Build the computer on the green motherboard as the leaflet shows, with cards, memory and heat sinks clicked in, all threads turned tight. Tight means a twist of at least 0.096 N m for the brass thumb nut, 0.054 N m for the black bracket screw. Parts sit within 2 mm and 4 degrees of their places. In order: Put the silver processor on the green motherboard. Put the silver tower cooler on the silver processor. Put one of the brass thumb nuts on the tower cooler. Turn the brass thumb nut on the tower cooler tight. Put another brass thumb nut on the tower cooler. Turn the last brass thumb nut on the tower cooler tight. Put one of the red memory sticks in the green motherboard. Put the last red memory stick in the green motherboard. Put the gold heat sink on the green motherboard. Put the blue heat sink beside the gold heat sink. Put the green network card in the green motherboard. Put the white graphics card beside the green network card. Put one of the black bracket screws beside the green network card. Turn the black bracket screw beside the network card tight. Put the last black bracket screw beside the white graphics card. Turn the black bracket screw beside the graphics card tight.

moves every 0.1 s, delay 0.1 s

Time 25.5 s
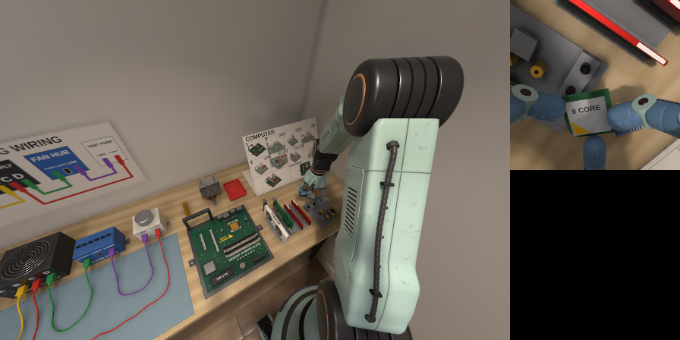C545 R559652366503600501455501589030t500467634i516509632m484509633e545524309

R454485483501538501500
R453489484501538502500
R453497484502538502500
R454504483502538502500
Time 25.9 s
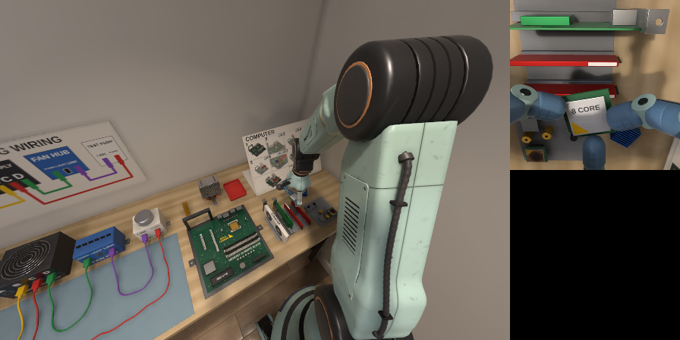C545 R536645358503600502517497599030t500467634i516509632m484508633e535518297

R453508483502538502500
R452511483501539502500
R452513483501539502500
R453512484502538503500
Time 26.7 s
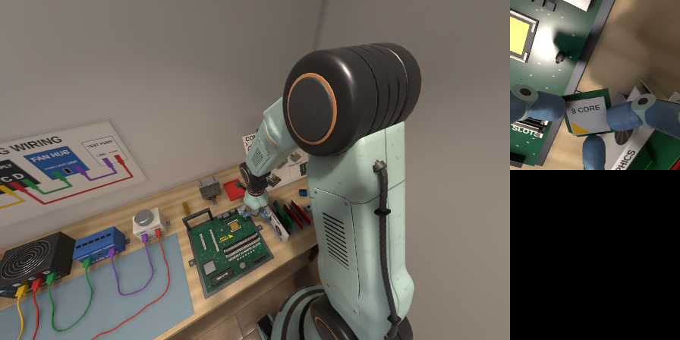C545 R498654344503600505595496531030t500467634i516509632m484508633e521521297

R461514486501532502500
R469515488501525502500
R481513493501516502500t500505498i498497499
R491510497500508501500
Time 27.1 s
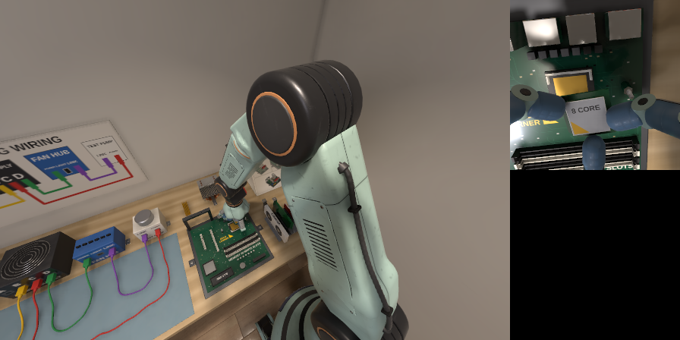C545 R481660338503600505599498484030t500467634i516509632m484508633e511525298

R497506499500503501500
hold
hold
R500503499
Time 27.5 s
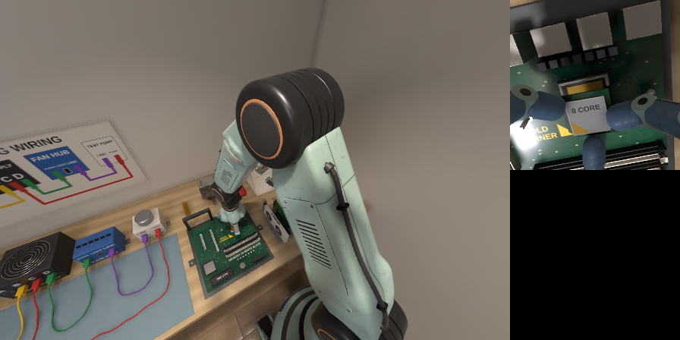C545 R478663337502600506597499476030t500467634i516509633m484508633e509527300

R500506499
R500509499500500501500
R501511499
R501510499
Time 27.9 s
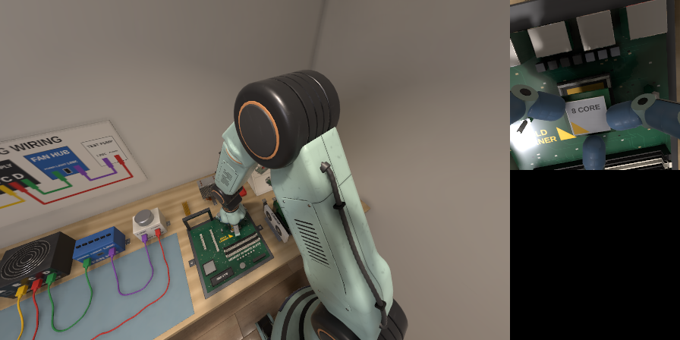C545 R478665337501600506597500476030t500467634i516509633m484508633e508528301

R500507500
R500505500
R500503500
R500501500
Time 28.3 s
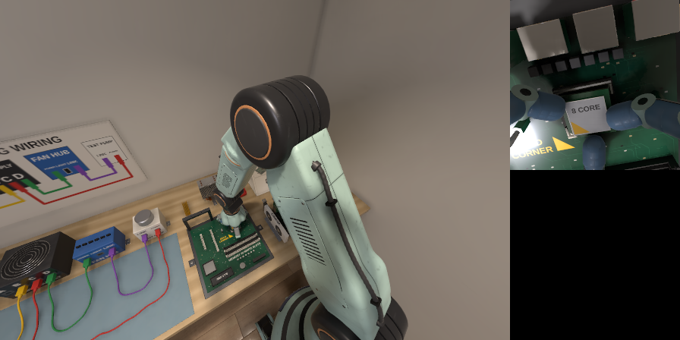C545 R478669337501600506597500476030t500467634i516509633m484508633e506530303

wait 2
R500500500t500502499i499498499m502498499
R500501500t500499500i499500500m501500500
Rt500498503i502501500m498501500
Rt500495506i504502500m496502500
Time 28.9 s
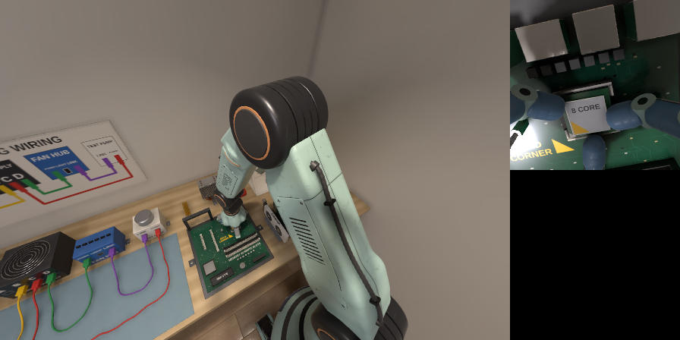C545 R478669337501600506597500476030t500467634i516509633m484508633e506530303

Rt500491510i513508500m488507500
Rt500490508i514508502m488508502
Rt500490506i513509502m491506502
Rt500491503i510508503
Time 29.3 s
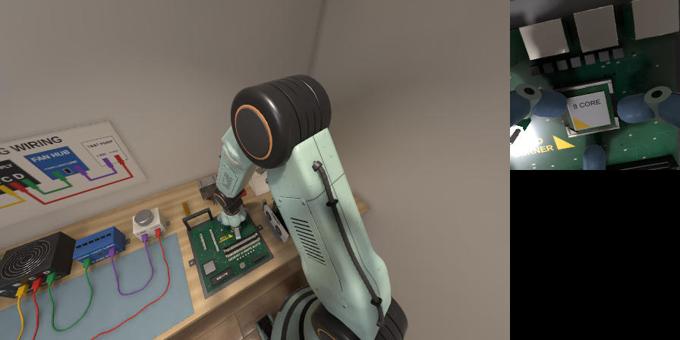C545 R478668337500600506597501477047t500467639i527514633m473515634e506530303

Rt500492502i506506502
Rt500491501i502504501
hold
Rt500490502i498502500
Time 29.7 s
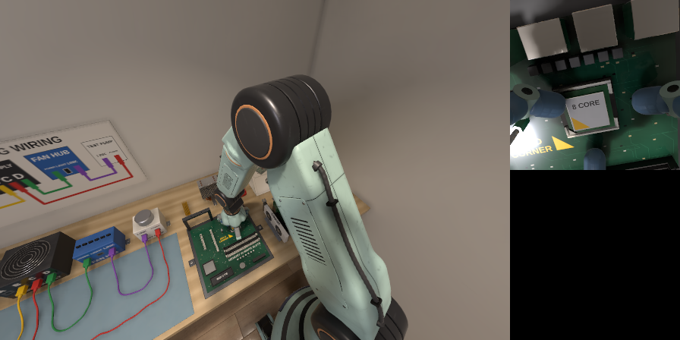C545 R478668337500600506597501477055t500467637i535519635m471517635e507530303

R499503501500501499500i497502500
Rt500490503i496502500
R499502500i496501500
R499501500i495501500
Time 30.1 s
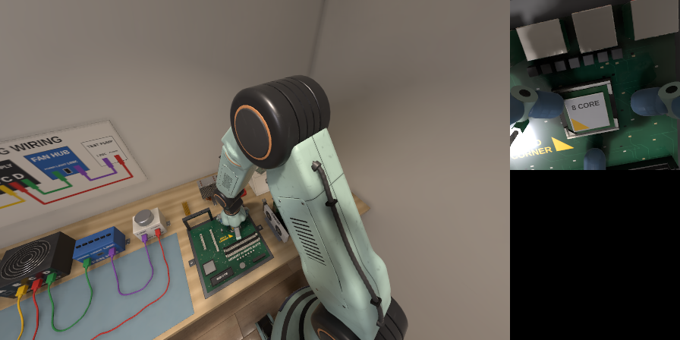C545 R478668337501600506597501477056t500464636i533519635m471517635e506530303

R500500500t500494502
R500498500t500496502i495500499
R500495499t500499501
R500491499t500504500i496500499
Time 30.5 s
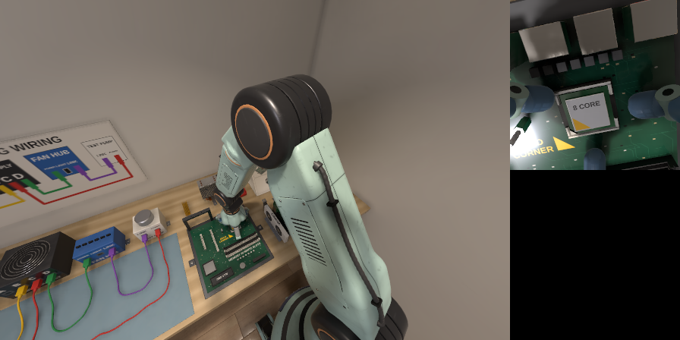C545 R478668337501600506597501476058t500458639i530518635m471517635e507529302

R501488499t500507497
R500484500t500507496i500499500
R500482501i502499500
R500480501i502499500
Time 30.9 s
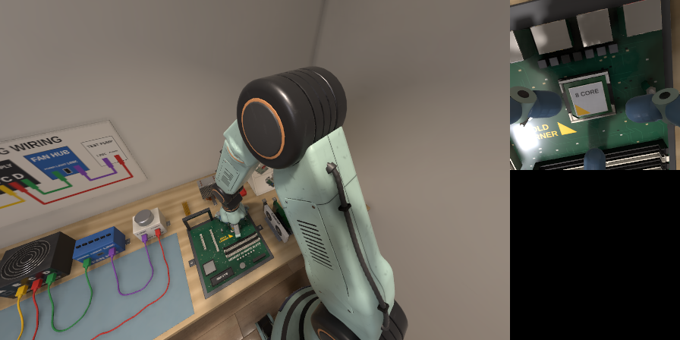C545 R478662337501600506597500476052t500465636i527518635m471517635e509526299

R500485500
R500493500
hold
R500500500
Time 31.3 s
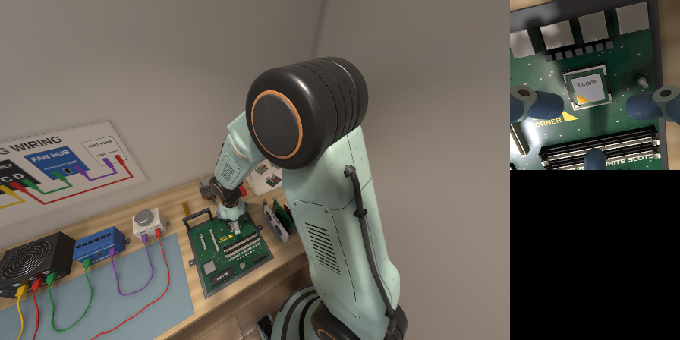C545 R478657337501600506597500476052t500466635i529517635m471517635e512523296

hold
Rt500498502i502501502m498501502
Rt500488509i511506509m489506509
Rt500473512i526514513m474515513
Rt500463509i535520509m465520509
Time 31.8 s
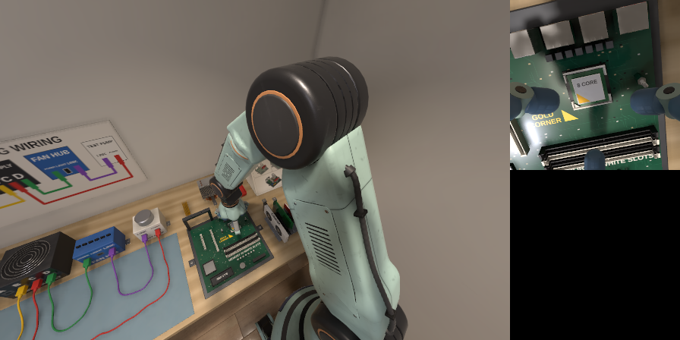C545 R478657337501600506597500476079t500452644i541524644m459524644e512523296

Rt500466503i530517503m470517503
Rt500479499
hold
hold
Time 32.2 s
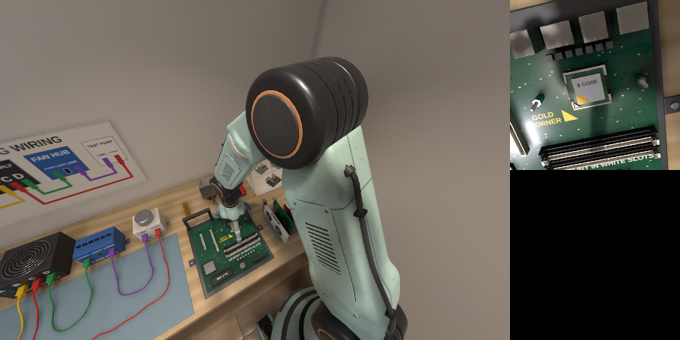C545 R478657337501600506597500476142t500419647i571541647m429540647e512523296

hold
hold
R497495504500494500500t500513500i489494499m511494499
R493488510500486499500
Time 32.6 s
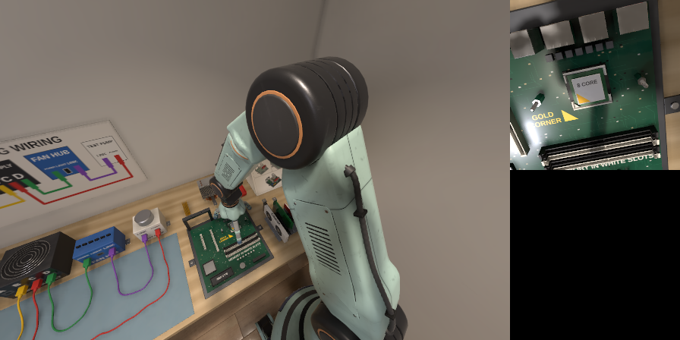C545 R478656337501600506597500477142t500419647i571541647m429540647e512523296

R487478517499476499500t500511500i492495499m509496499
R482470523499466498500t500506500i491495500m509495500
R478463529499458498500t500505500i490494500m510494500
R476462531498455498500t500505500i490494500m510494500
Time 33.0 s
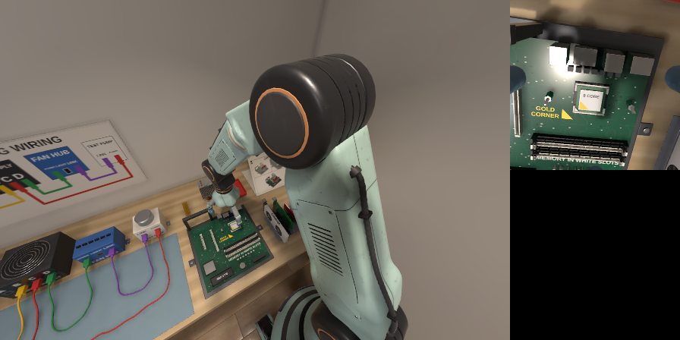C545 R472645345501600505598498518115t500434647i557533647m444533647e513523295

R475464533498453498500t500506500i490494500m510494500
R474468534498452498500t500507500i490494500m510494500
R475481533499452499500t500508500i496498500m504498500
R474495533499451499500t500508500i496498500m504498500
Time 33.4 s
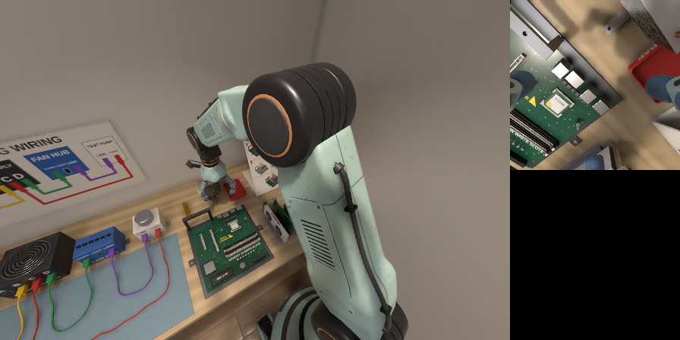C545 R461630359501600503563497578091t500442647i544525647m456525647e511525298

R473507535499450499500t500509500i497498500m503498500
R474514535498450500500t500497500i498499500m502499500
R475516533499452500500t500506499i487492498m513492498
R479514528500458500500t500504500i499499500m501499500
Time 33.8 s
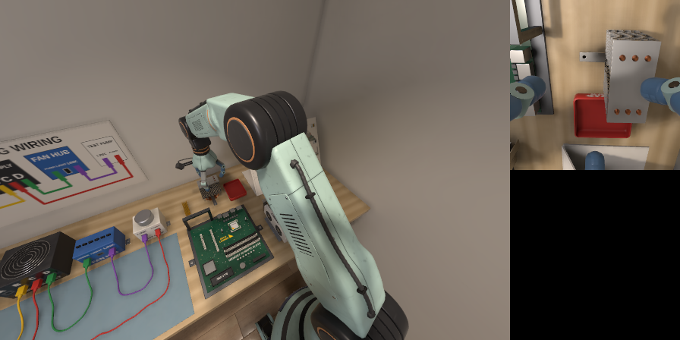C545 R450634374501600500493500600083t500447647i542524647m459524647e502537309

R484510520500469500500t500504500
R489507514500479501500t500502500
R495503507500490501500
R499501502t500501500m499501500
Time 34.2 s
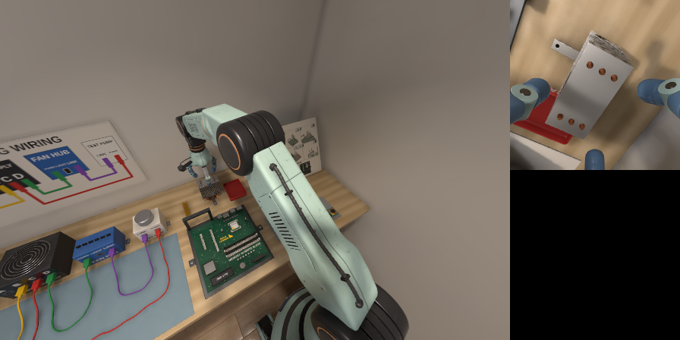C545 R444637382500600500454500589077t500452647i540523647m460523647e496549317

hold
hold
R500504500
R500510500
R500516500500501500500
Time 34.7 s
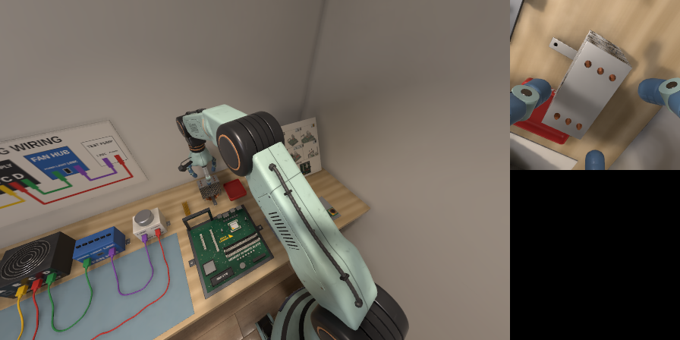C545 R444638382500600500453500588077t500453647i541523647m460523647e496549317

R500520499
R501520499
R500518500
R500511500
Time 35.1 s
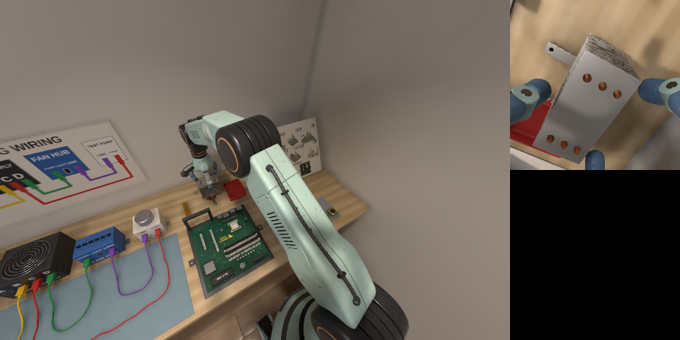C545 R444646382500600500454500589077t500453647i541523647m460523647e495552319

R500507500
hold
hold
hold
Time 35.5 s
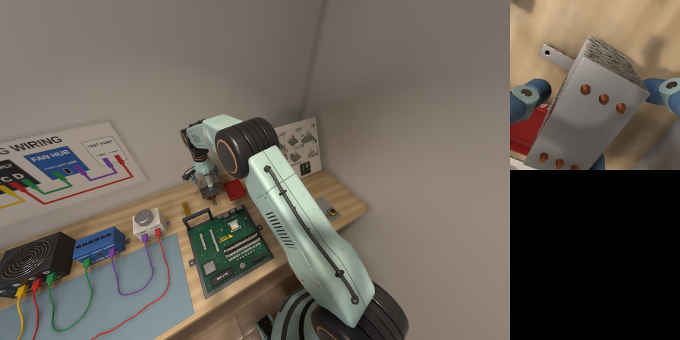C545 R444650382500600500454500589077t500453647i541523647m460523647e494553319

Rt500505500i495498500m504498500
hold
Rt500505500i495498500m504497500
Rt500505500i496497500m504497500
Rt500505500i496497500m504497500
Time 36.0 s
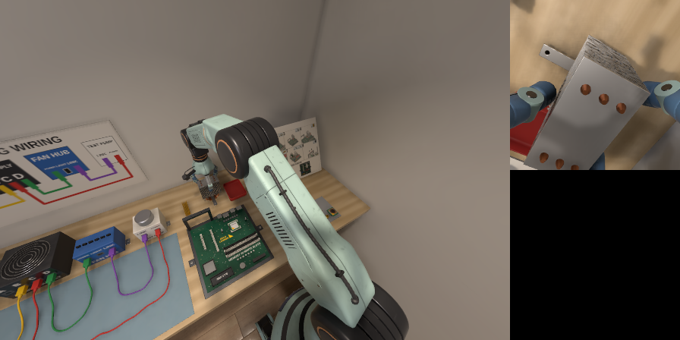C545 R444650382500600500454500589069t500458647i536521647m463521647e494553319

Rt500502500i496497500m505498500
Rt500499500i495497500m505498500
Ri495497500m505498500
Ri495497500m505497500
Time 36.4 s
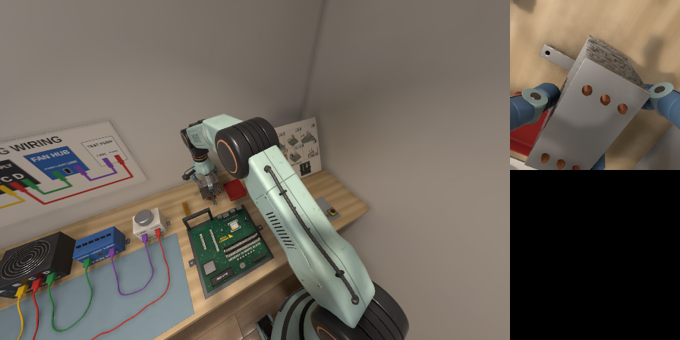C545 R444649382500600500454500589060t500460647i532518647m468519647e494553319

Ri495497500m505497500
Ri495497500m505497500
Ri495497500m499500500
Ri495496500
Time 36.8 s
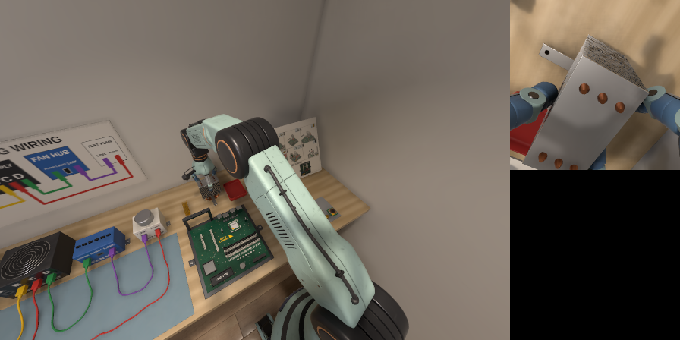C545 R444649382500600500454500589053t500458647i526516647m474516647e494553319

Ri495496499
Ri494495499
Rt500508498i491493496m509494497
Rt500522494i478485488m525485489
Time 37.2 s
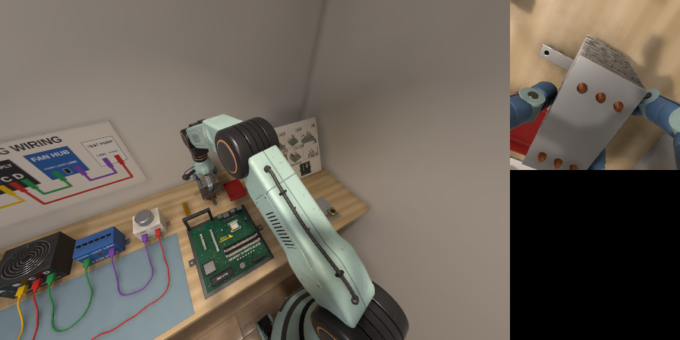C545 R444650382500600500454500589052t500458647i523515647m471517647e494553319

Rt500533488i468479477m535479479
Rt500536485i471478476m529479479
Rt500540483i481477483m516480487
Rt500537485i489476488m509480491
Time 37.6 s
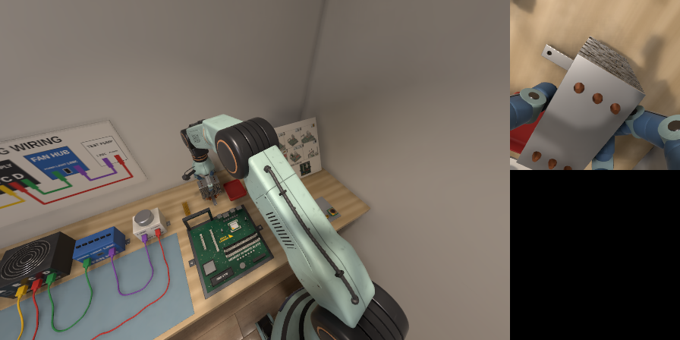C545 R444650382500600500454500589030t500459647i505513640m493513640e494553319

Ri490475488m509479491
Ri491474487m509478490
R501498499i491473487m508478490
R501494498500499500500t500537484i492473486m507477490
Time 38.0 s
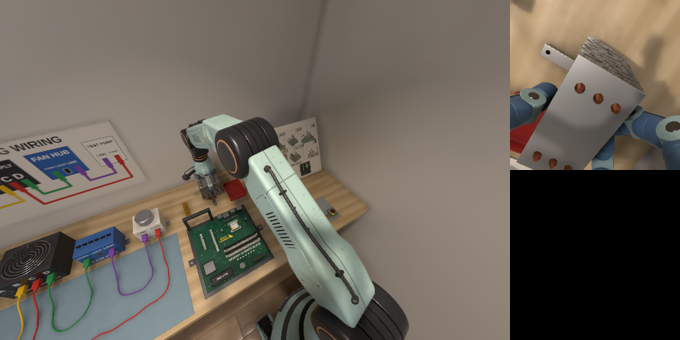C545 R444650382500600500454500589030t500459647i504512641m492512641e494553319

R504485494500494500500i493473487m506477490
R508475488500488500500t500538484i494472487m505477490
R512468481500481500500i495472488m504477491
R516463474500475500500
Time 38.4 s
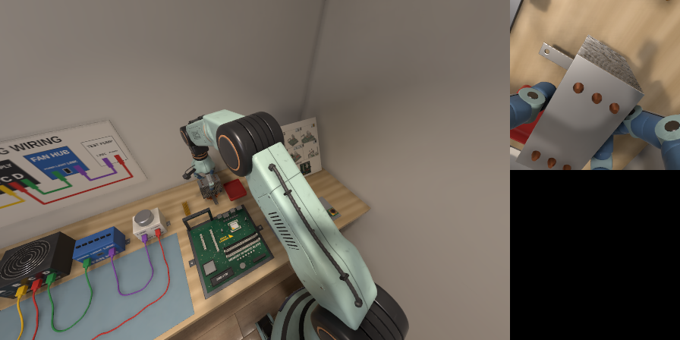C545 R446644379500600500446500584029t500458647i505511641m492511641e497548316

R519460470500471500500i497471488m502477492
R521460469499469500500
R521466468499467499500i498471489m500476493
R521475466499466499500
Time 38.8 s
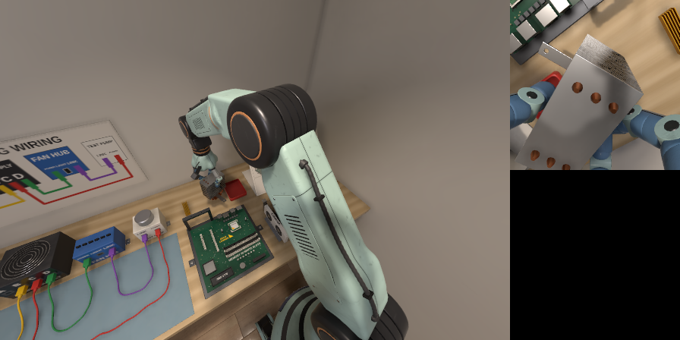C545 R454628367499600501417499556029t500457647i505511641m492511641e506532305

R523487464499464499500i499472489m500475492
R525501461499462499500
R525513462500462499500
R525519462500462499500
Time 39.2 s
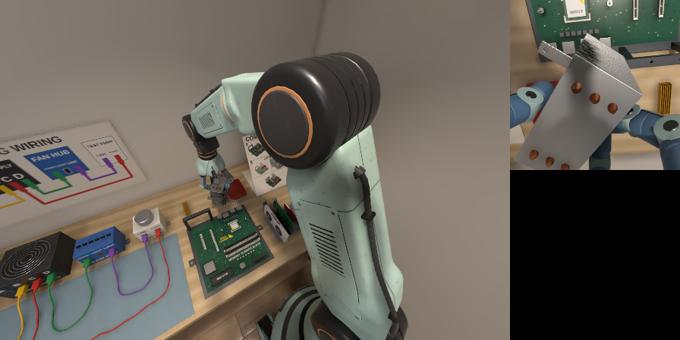C545 R463623352499600500400499506029t500457647i505510642m491510641e515521293

R521522468499468499500
R515524476499476500500
R509521485499485500500t500540483i499473490m499476492
R505517493500493499500
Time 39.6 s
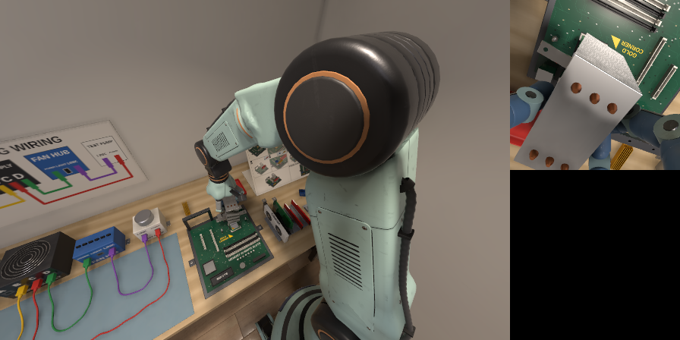C545 R472633338499600500409499459029t500457647i505510642m491510641e519517287

R501509498
R500503499500500500500
R500500500
hold
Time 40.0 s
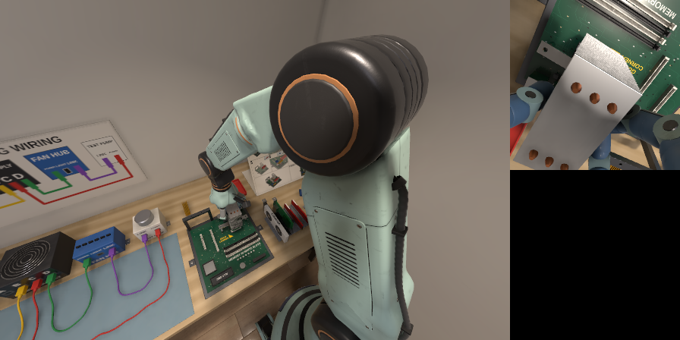C545 R473638336500600500412500453029t500456646i505510642m491510641e518518288

hold
R499502500501499499500t500541483i500473491m499476493
R499505499501498498500
R499508498501497498500
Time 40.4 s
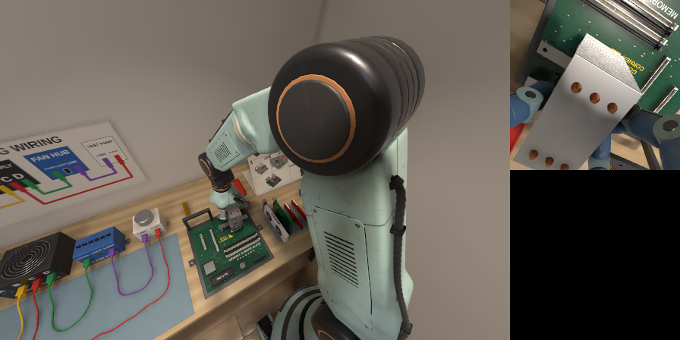C545 R473639336501600501413501452029t500457646i505510642m491510642e517519289

R500508499501498499500
R500508500501499499500
R501508500
R500506500
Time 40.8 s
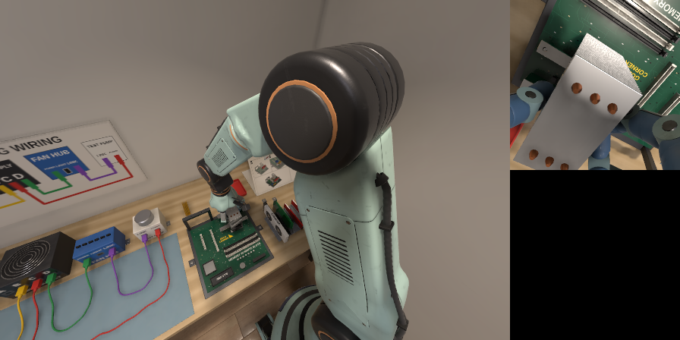C545 R473643336502600502414503450029t500457646i505510642m491510642e516519290

R500504500
hold
hold
R500502500t500522494i498488496m502491497
